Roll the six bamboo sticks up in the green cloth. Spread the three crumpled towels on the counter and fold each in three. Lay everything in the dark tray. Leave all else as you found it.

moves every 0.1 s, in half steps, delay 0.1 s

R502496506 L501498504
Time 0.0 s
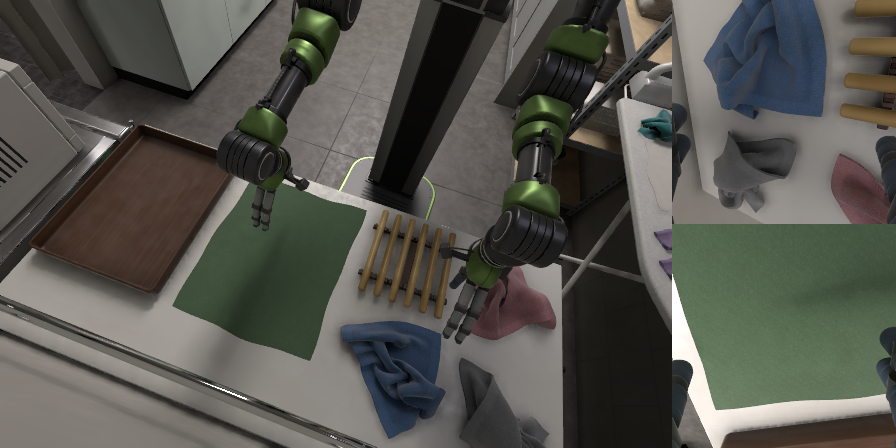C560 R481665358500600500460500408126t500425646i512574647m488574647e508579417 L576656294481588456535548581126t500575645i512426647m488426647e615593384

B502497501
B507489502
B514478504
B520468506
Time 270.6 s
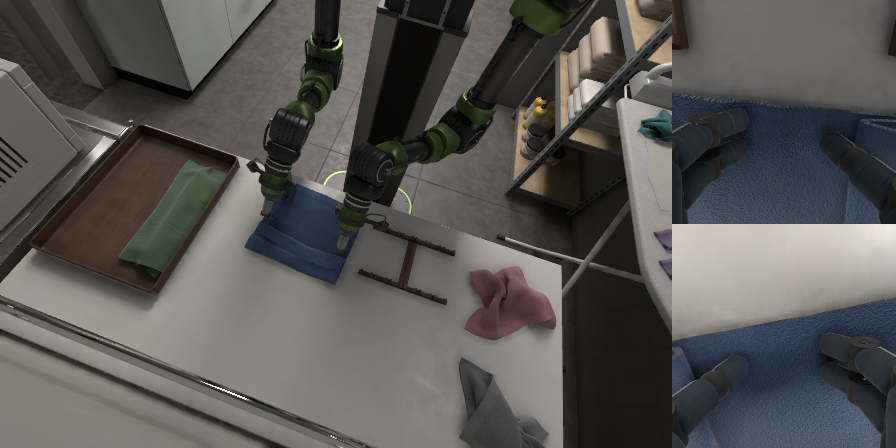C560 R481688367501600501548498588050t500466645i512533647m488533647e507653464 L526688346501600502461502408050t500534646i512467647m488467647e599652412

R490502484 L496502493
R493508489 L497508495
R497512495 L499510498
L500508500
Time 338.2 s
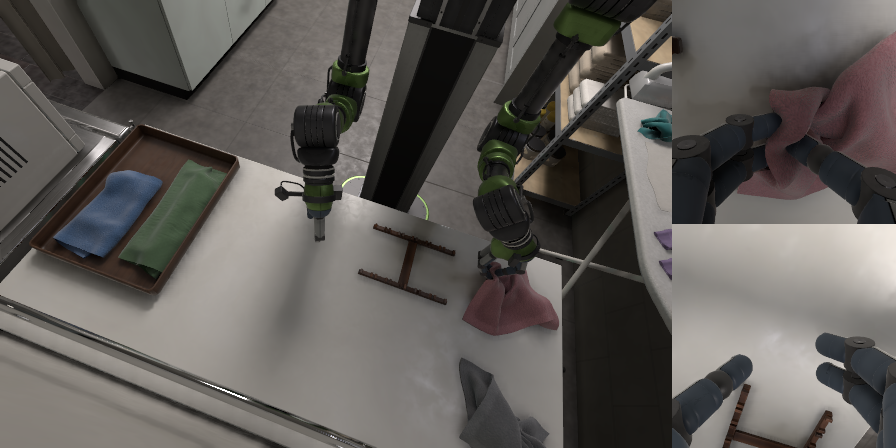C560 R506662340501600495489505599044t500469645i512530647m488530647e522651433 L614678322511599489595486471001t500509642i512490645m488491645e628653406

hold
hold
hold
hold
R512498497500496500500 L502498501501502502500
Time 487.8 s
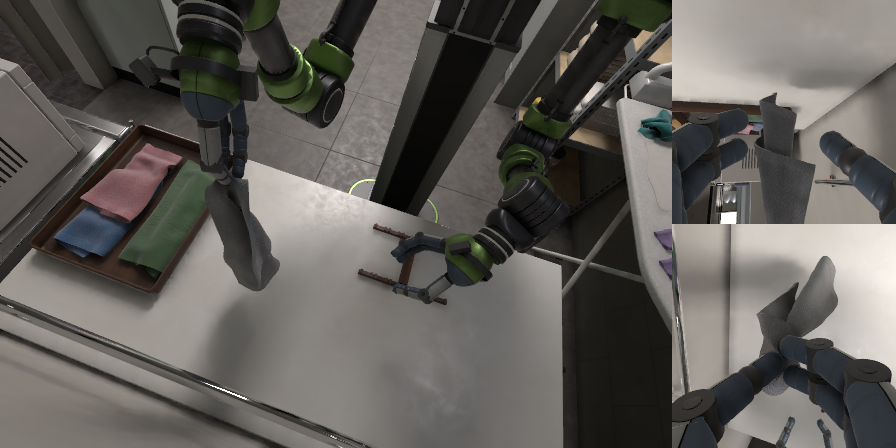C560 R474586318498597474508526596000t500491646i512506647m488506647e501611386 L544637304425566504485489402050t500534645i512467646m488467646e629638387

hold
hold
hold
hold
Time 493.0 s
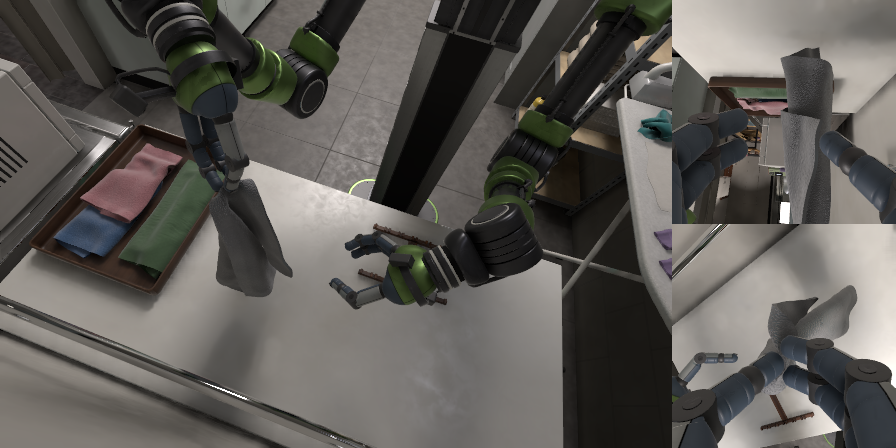C560 R474587315510592461432535564000t500491646i512506647m488506647e492608390 L518626301431564534455499411050t500534645i512467646m488467646e611623364

hold
hold
hold
L502498501t500499500i500501500
L498498501500502500500t500497500i500502500m500502500
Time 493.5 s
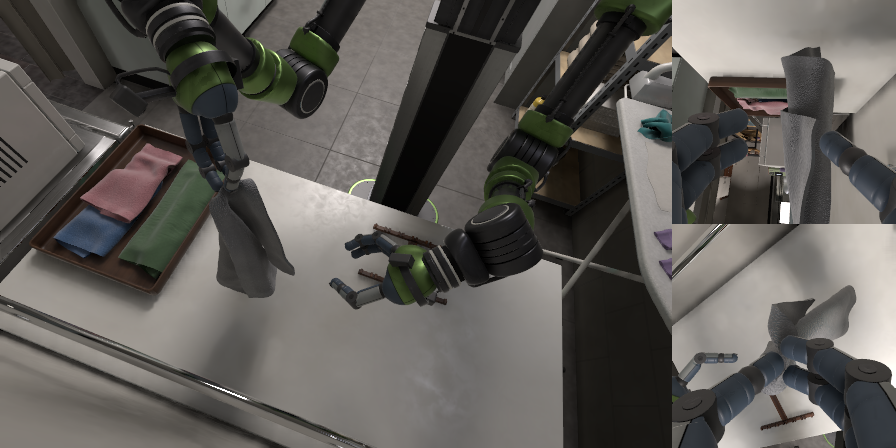C560 R474587315510592461432535564000t500491646i512506647m488506647e492608390 L518626301431564534455499411049t500534645i512467646m488467646e611623364

L494498500501504502500t500487497i500510498m500509498
L484498496502506501500t500496500i500503500m500503500
L478498493503506503500t500486496i500511498m500511498
L469498492503508503500t500505501i500497501m500498501
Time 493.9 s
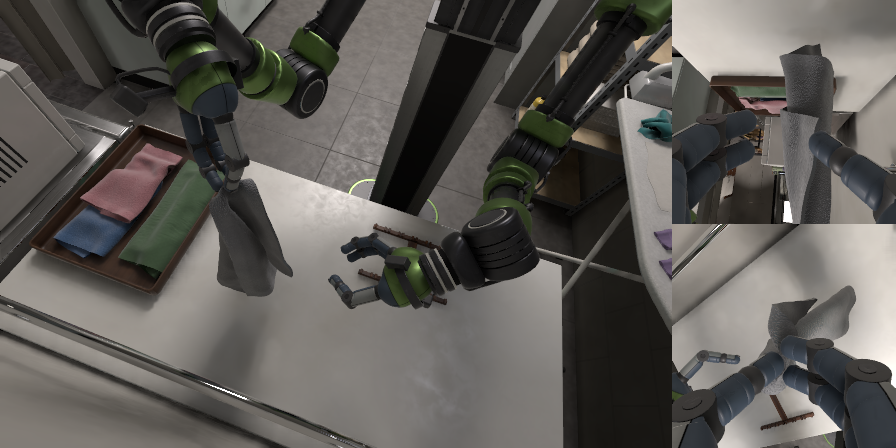C560 R474587315510592461432535564000t500491646i512506647m488506647e492608390 L515626300432563537452500412031t500523643i512475645m488475645e609621362

L466498490502510506500t500505501
L462498489502510506500
L461498492502510506500
L459498494503508503500
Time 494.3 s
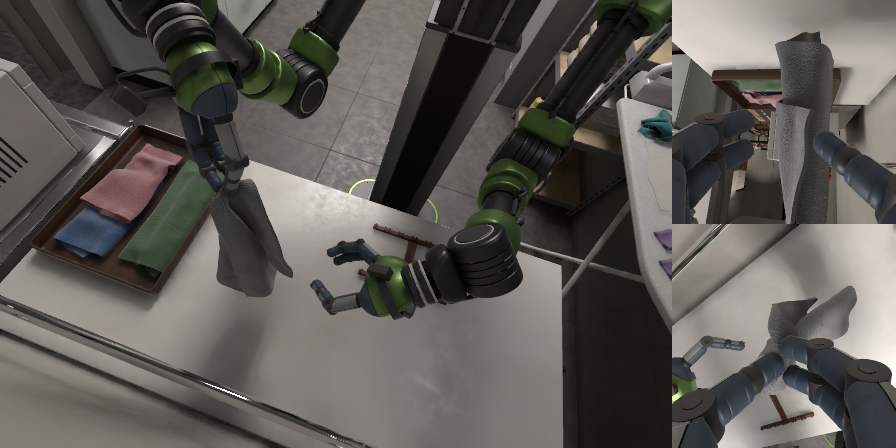C560 R474587315510592461432535564000t500491646i512506647m488506647e492608390 L507626299433560542446500416043t500530645i512470646m488471646e605617358

L460498498501508504500
L461498502501506504500
L462498506501506504500
L463500510
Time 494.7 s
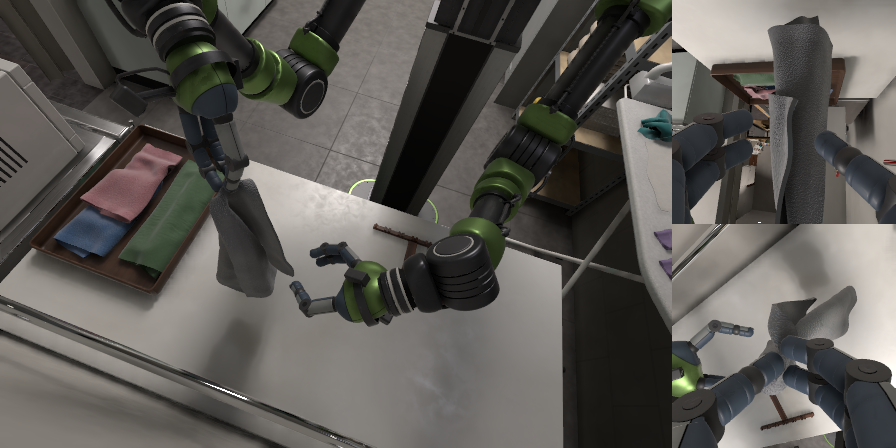C560 R474587315510592461432535564000t500491646i512506647m488506647e492608390 L501626298433559546443500418043t500531645i512470646m488471646e600612355

L464504513
L469512516
L475516517
L482518517
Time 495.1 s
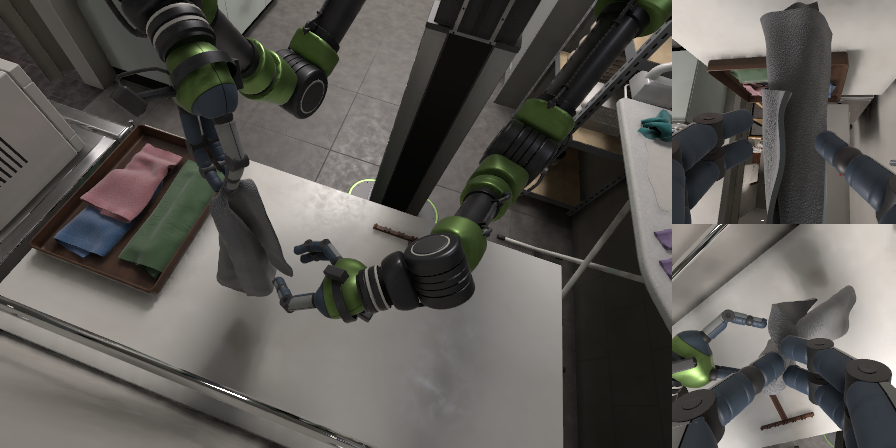C560 R474587315510592461432535564000t500491646i512506647m488506647e492608390 L495628301433559546443500418043t500531645i512470646m488471646e597610355

L486518516
L491516515
L495512512
L498508509
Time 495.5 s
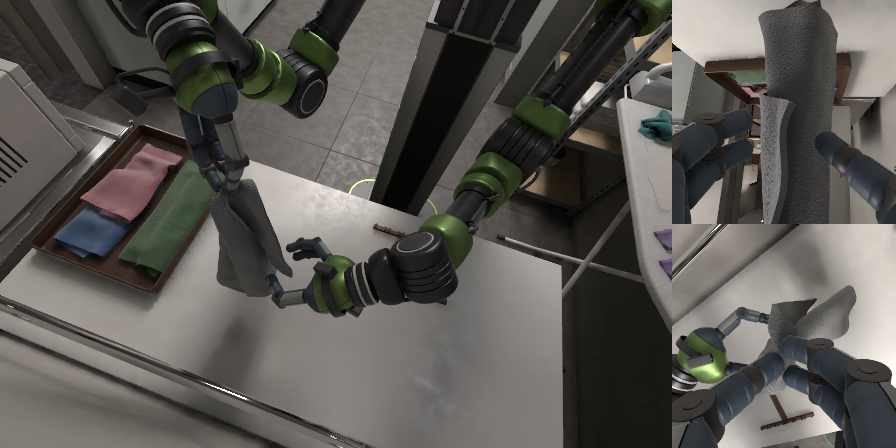C560 R474587315510592461432535564000t500491646i512506647m488506647e492608390 L492631303433559546443500418043t500531645i512470646m488471646e596610357

L500504506
hold
L501498504
hold
hold
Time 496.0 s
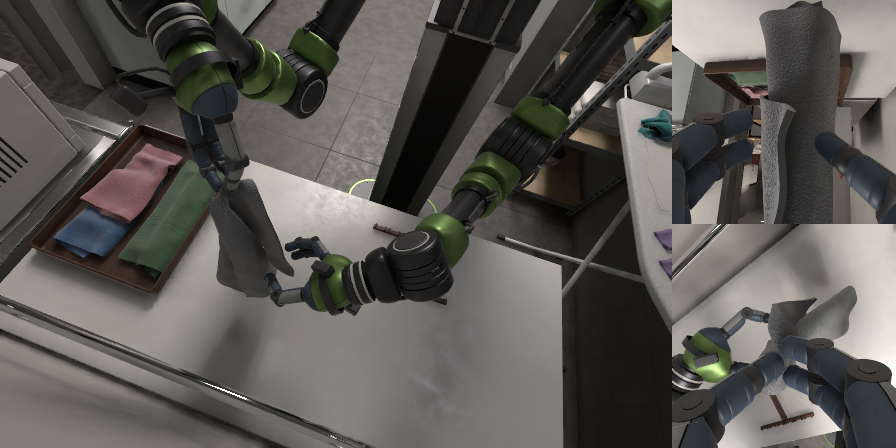C560 R474587315510592461432535564000t500491646i512506647m488506647e492608390 L491632304433559546443500418043t500531645i512470646m488471646e596610357

hold
Lt500496500i500504500m500504500
Li500505500
Lt500496500m500504500
Lt500496500i500505500m500504500
Lt500496500i500505500m500504500
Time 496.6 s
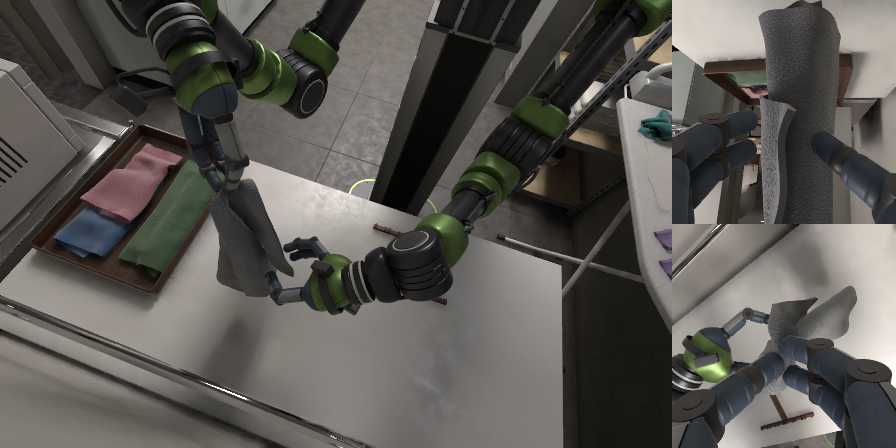C560 R474587315510592461432535564000t500491646i512506647m488506647e492608390 L491632304433559546443500418035t500527645i512475646m488474646e596610357

Lt500496500m500504500
Lt500496500i500505500m500504500
Lt500496500i500505500m500504500
Lt500496500m500504500
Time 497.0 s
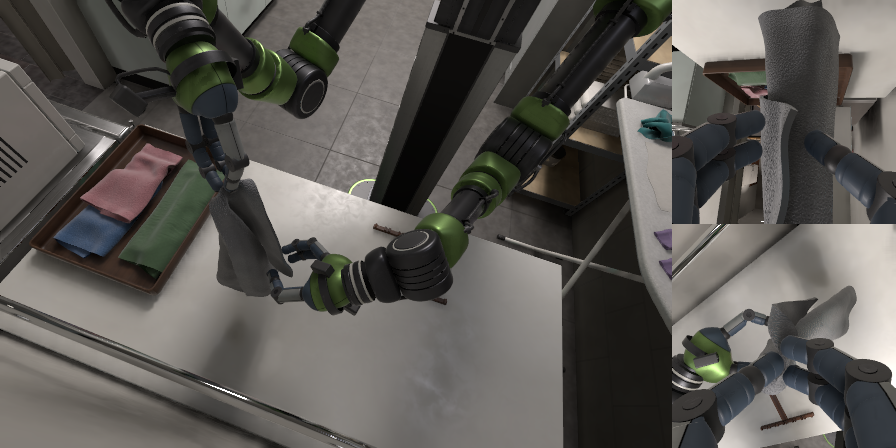C560 R474587315510592461432535564000t500491646i512506647m488506647e492608390 L491632304433559546443500418024t500521645i512481646m488479646e596610357

Lt500496500i500505500m500504500
Lt500496500i500505500m500504500
Lt500496500m500504500
Lt500496500i500505500m500504500
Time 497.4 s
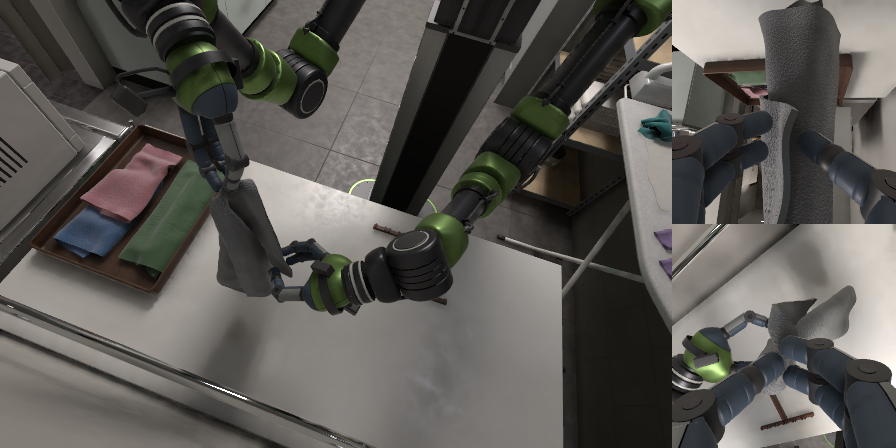C560 R474587315510592461432535564000t500491646i512506647m488506647e492608390 L491632304433559546443500418015t500517645i512486646m488484646e596610357

Lt500496500i500505500m500504500
Lt500496500i500505500m500504500
Lt500496500i500505500m500504500
Lt500496500i500505500m500504500
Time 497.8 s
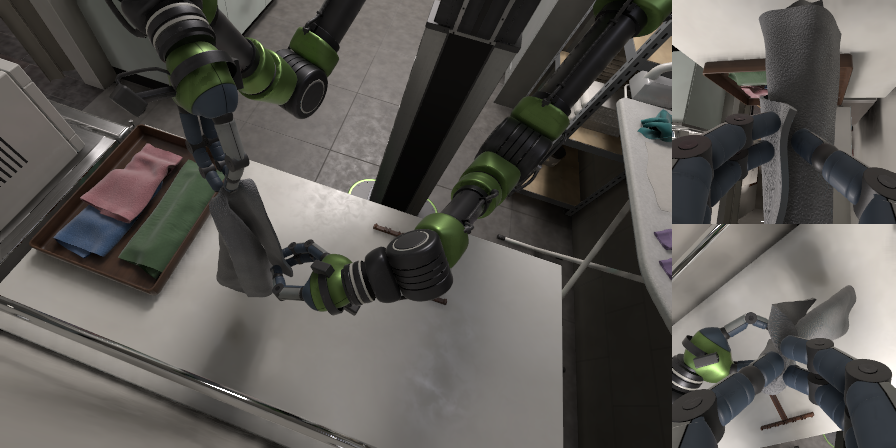C560 R474587315510592461432535564000t500491646i512506647m488506647e492608390 L491632304433559546443500418007t500513645i512490647m488488646e596610357

Lt500496500i500505500m500504500
Lt500496500i500505500m500504500
Lt500495500i500506500m500504500
Lt500495500i500506499m500505500
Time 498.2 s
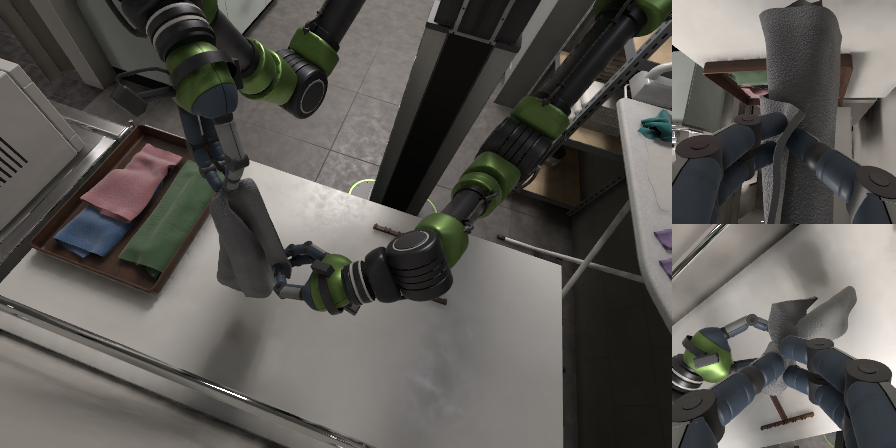C560 R474587315510592461432535564000t500491646i512506647m488506647e492608390 L491632304433559546443500418000t500510647i512494648m488492647e596610357

Lt500498500m500505500
Li500504499m500506500
Li500504498m500507499
Lt500492497i500507497m500504498
Lt500486494i500511495m500508495
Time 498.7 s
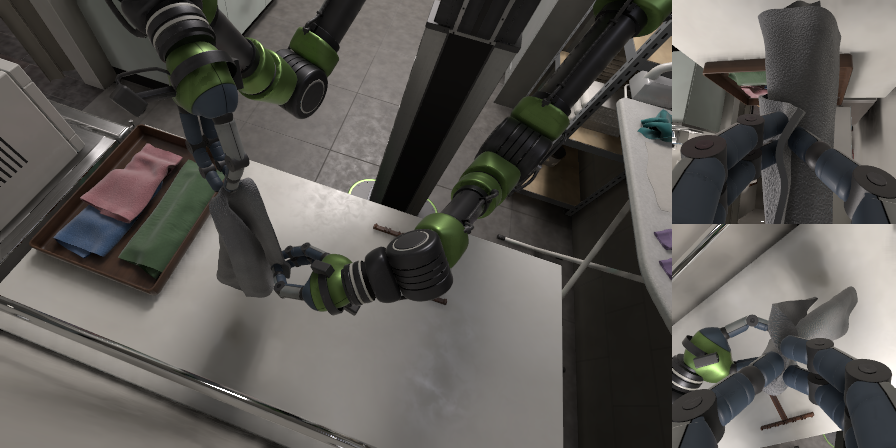C560 R474587315510592461432535564000t500491646i512506647m488506647e492608390 L491632304433559546443500418000t500511647i512495648m488495648e596610357

Lt500481491i500515493m500512493
Lt500481490i500516492m500513493
Lm500513494
hold
Lt500482491
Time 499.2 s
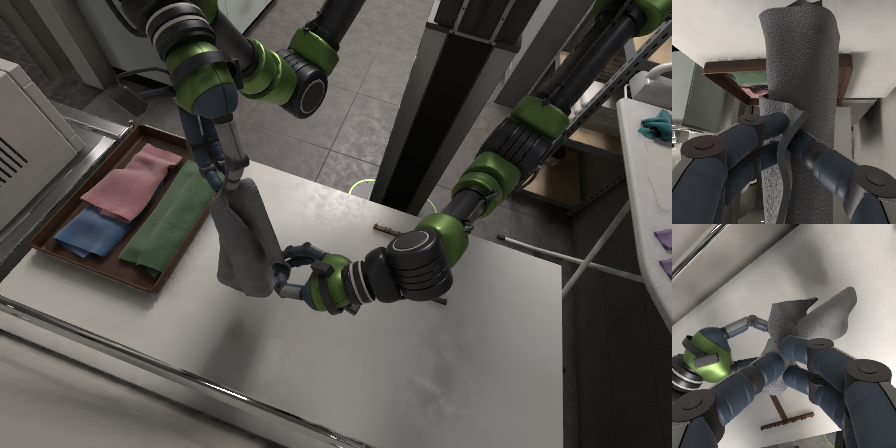C560 R474587315510592461432535564000t500491646i512506647m488506647e492608390 L491632304433559546443500418000t500509646i512495648m488495647e596610357

hold
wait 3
R502498501 L504496501498500499500
R500500500 L506492500497498497500
R496502501502502501500 L510488497494498493500
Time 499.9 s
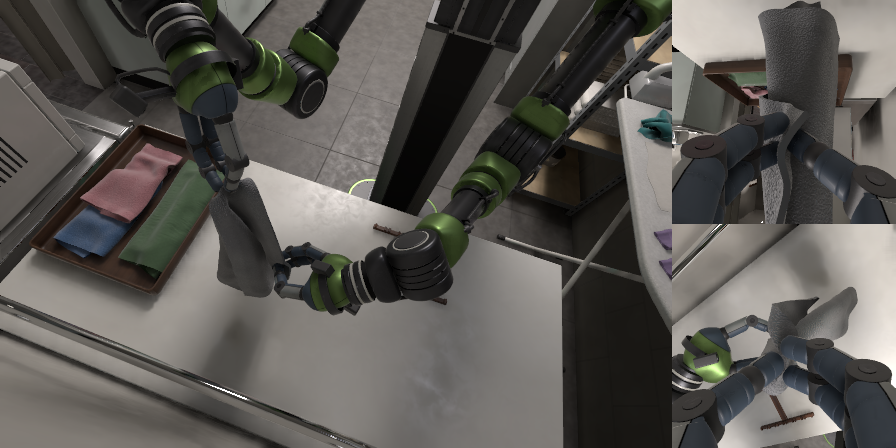C560 R474587315510592461432535564000t500491646i512506647m488506647e492608390 L492631303434560545443499418000t500509646i512495648m488495647e596610357

R494502500502504501500 L512484497491496490500
R491504498504508501500 L515478494488496487500
R487506497504508501500 L517472494485494483500
R485508498506510500500 L520468491484492479500
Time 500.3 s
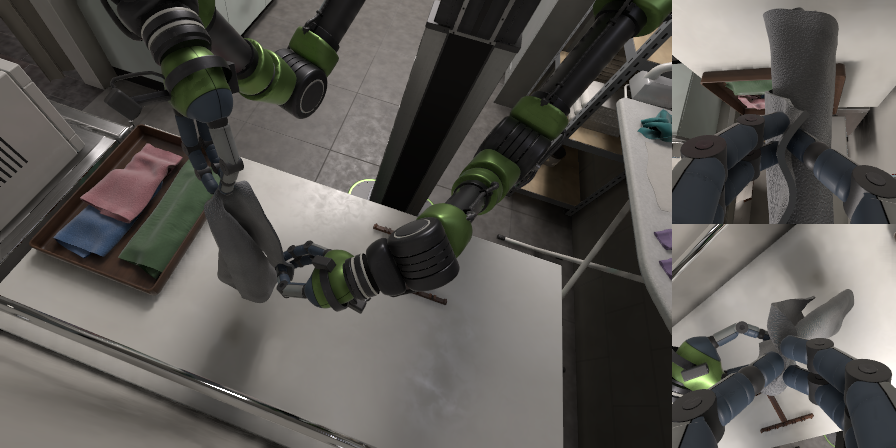C560 R472588314509593463434533567000t500491646i512506647m488506647e492608390 L494629302437567540445498416000t500509646i512495648m488495647e596610358

R484510496506510500500 L520466491482492478500
R484512496508512500500 L520466489482492478500
R484512496508512500500 L518466489482492478500
R484514496508514500500 L518466489482490478500
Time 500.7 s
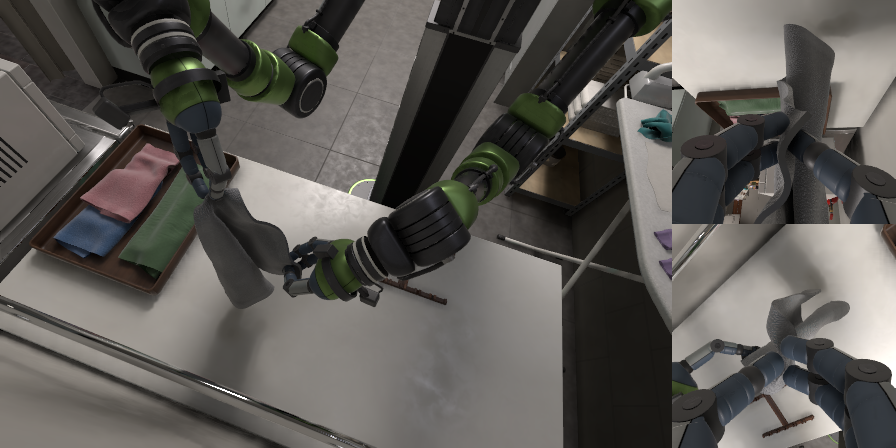C560 R468591313507594467439530573000t500491646i512506647m488506647e491607389 L497623300446579529449496414000t500509646i512495648m488495647e593609358

R486514493508514500500 L516466490483490475500
R488514493508514500500 L516466490483490475500
R488514493508512500500 L514464490483490475500
R488516493508512498500 L514468490483490475500
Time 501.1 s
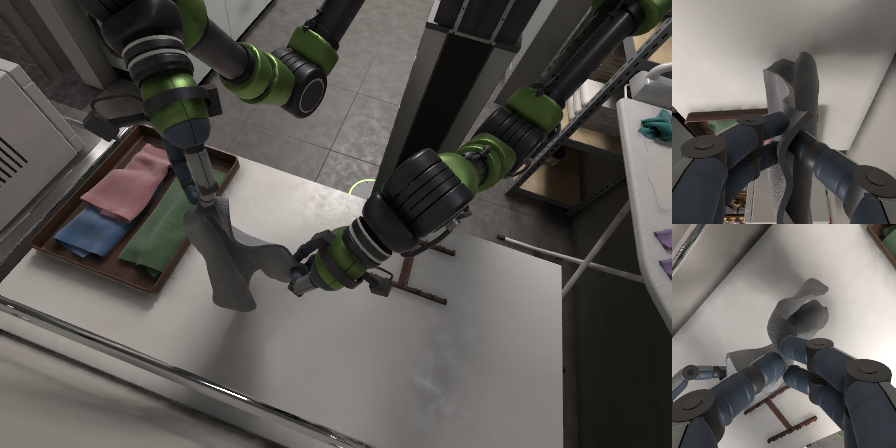C560 R465594312505596472446526580000t500491646i512506647m488506647e492606388 L500617297458589516454494411000t500509646i512495648m488495647e589606358

R488514493508514498500 L514468490483490475500
R488516493508514498500 L514468490485490475500
R490516492508514500500 L512468491485490475500
R490518492510514497500 L512468489485488475500
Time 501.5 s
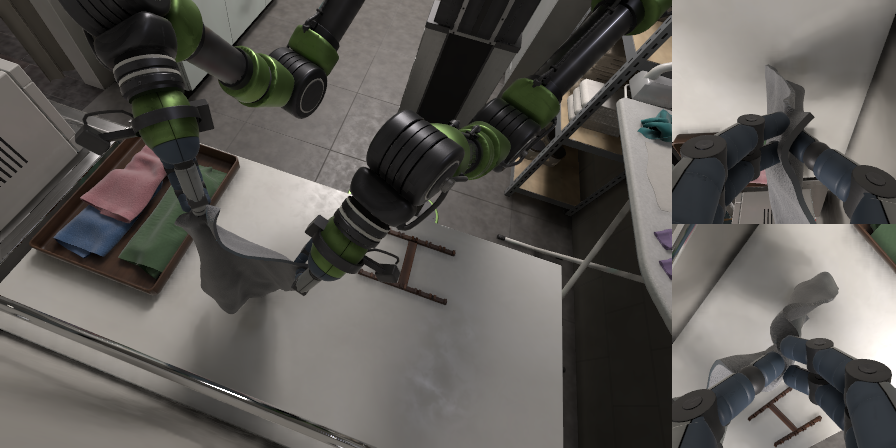C560 R462597310504597477453522585000t500492646i512506647m488506647e492606388 L502612295472596505459493409000t500509646i512495648m488495647e584601358

R492518492510516497500 L512470491485488475500
R492518492510516497500 L510472491486488477500
R492518492508514498500 L510472491488490478500
R494514491508512498500 L508476492489490480500
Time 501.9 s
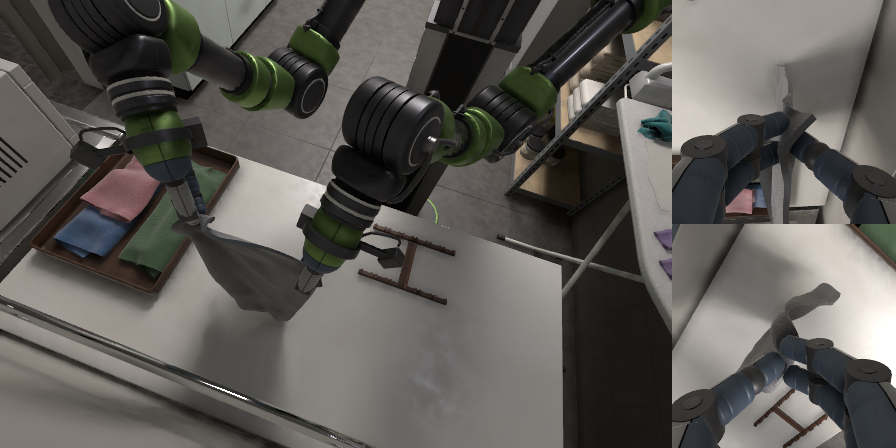C560 R460601308504598482461518591000t500492646i512506647m488506647e492605386 L503607292485599496464491407000t500509646i512495648m488495647e579595359

R494512493506512498500 L508478492491492482500
R497510495506510498500 L505484495492492486500
R499508498504508499500 L505484497495494489500
R499506498 L506490498496496491500
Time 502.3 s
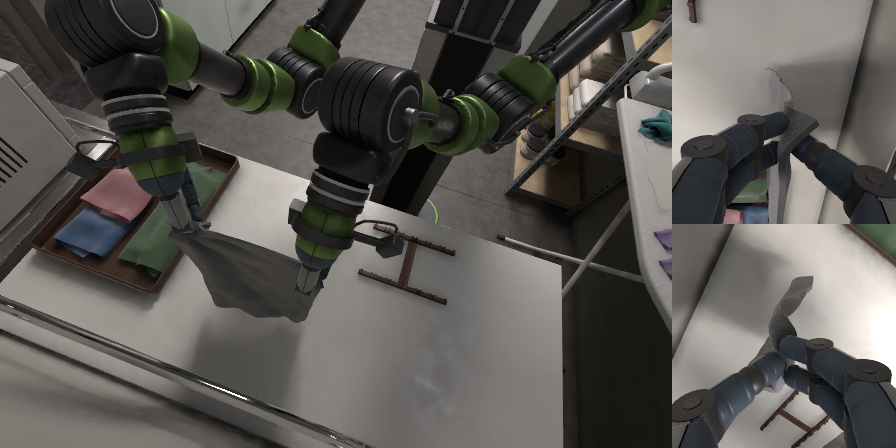C560 R459603307504599486466515593000t500492646i512506647m488506647e492604386 L504605291494599491467490406000t500509646i512495648m488495647e576590359

R500502500502504499500 L506490498
L504496501497498497500
R502498501
hold
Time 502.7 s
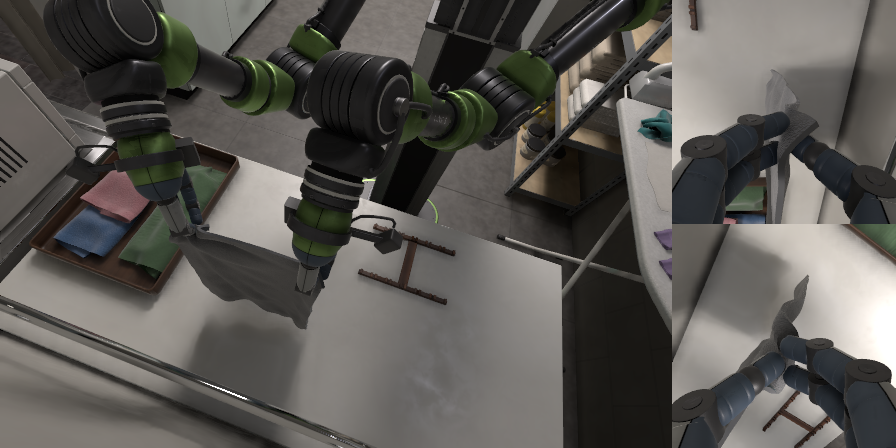C560 R459604307505599486468514594000t500492646i512506647m488506647e493604385 L504604291497599490468489406000t500509646i512495648m488495647e575589359

hold
hold
hold
hold
